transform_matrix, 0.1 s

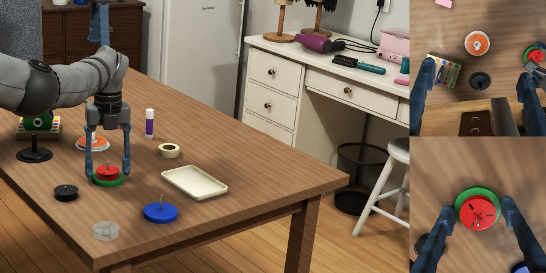R 555 112 29, 1 -2 -100, 100 0 1, 72. L 564 327 276, 0 0 -100, 6 -100 0, 124. Camera 333 -1256 680, 30 88 -37, 95 -29 7
right matrix: -0.002 1.000 0.005 0.555 1.000 0.003 -0.020 0.112 -0.020 0.005 -1.000 0.029; gripper: 0.072
left matrix: 0.998 0.062 0.000 0.564 0.062 -0.998 0.000 0.327 0.000 0.000 -1.000 0.276; gripper: 0.124

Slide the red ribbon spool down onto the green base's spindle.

right matrix: -0.002 1.000 0.006 0.555 1.000 0.003 -0.020 0.113 -0.020 0.006 -1.000 0.071
